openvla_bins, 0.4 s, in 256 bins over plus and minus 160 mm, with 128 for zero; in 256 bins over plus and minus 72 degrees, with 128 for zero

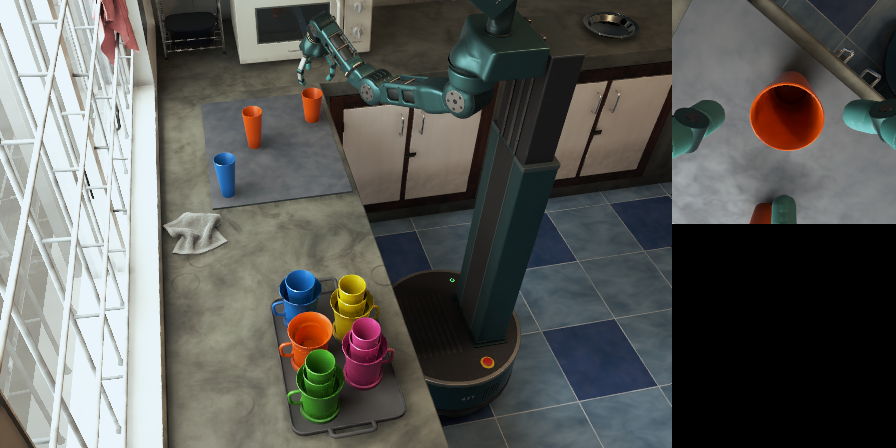R -76 -505 2240, -5 67 74, 35 70 -62, 86, tips 0 -52 152, 45 26 153, -44 25 152. Base. Camera 1375, 1 -72 -69

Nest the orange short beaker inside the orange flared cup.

124 144 139 128 128 127 149 128 128 128 128 128 128 128 128 128 128 128 128
